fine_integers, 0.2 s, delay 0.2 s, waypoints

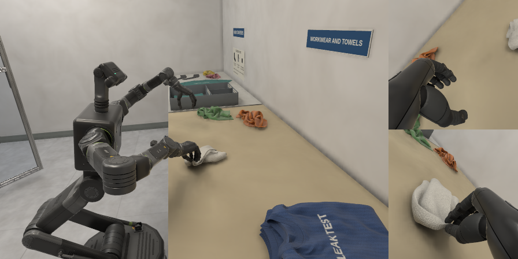R 457 -117 871, 29 29 -91, 65 64 41, 0, tips 15 39 124, 22 52 126, 3 52 125, -12 47 122, -28 49 109. L 483 305 1003, 2 -1 -100, -97 26 -2, 57, tips 15 -10 125, 21 -83 126, 4 -83 126, -12 -83 122, -27 -85 109. Base. Camera 371 -1199 1458, 9 92 -37, 99 -12 -6
45662,-11733,87103,11294,27016,5764,0,1456,3945,12446,2151,5207,12606,332,5201,12508,-1231,4712,12190,-2767,4876,10873,48317,30503,100326,-19027,24830,-319,5742,1489,-1035,12457,2056,-8260,12590,412,-8293,12552,-1234,-8341,12170,-2727,-8536,10896,0,0,0

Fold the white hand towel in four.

43980,-13475,84293,11358,27183,5300,34,1958,7560,10538,1921,3064,11607,465,4190,12031,-1232,4730,12172,-2754,4970,10872,48214,29651,100335,-19088,24916,-43,5750,1475,-1007,12445,2177,-8398,12602,410,-8260,12583,-1262,-8390,12123,-2722,-8553,10892,6,-2,6
